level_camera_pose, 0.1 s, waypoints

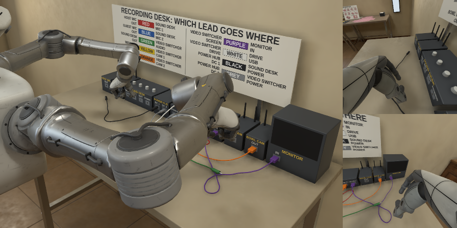R 140 518 876, -6 91 42, 99 0 12, 10, tips 17 32 122, 18 69 124, 7 47 80, -11 43 71. L -198 647 1443, 34 89 31, 89 -19 -41, 7, tips 17 -34 122, 18 -67 123, 7 -47 80, -11 -43 71. Base. Camera 1609, 0 45 89, 100 0 0
R535629469494591542599500512010t500500500i500500500m500500500r500500500 L450662611534589531589481459007t500500500i500500500m500500500r500500500 B500500500

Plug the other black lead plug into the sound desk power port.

R535629469495591542599501511011 L434660619519590538597488480007r500500499 B500499500
